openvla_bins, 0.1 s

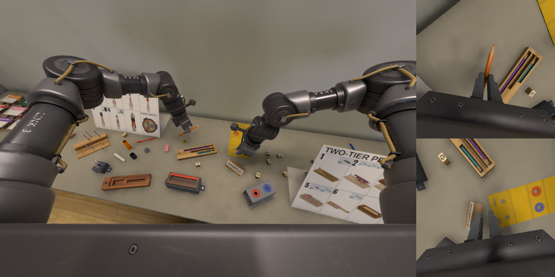R 143 58 651, -23 45 86, 28 -82 50, 14. L -108 -46 743, 18 52 84, 52 67 -53, 9. Base. Head 0 54. Camera 659, 0 -59 -81

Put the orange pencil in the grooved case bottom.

128 128 128 128 128 128 32 138 140 120 132 139 137 17 128 128 128 128 128
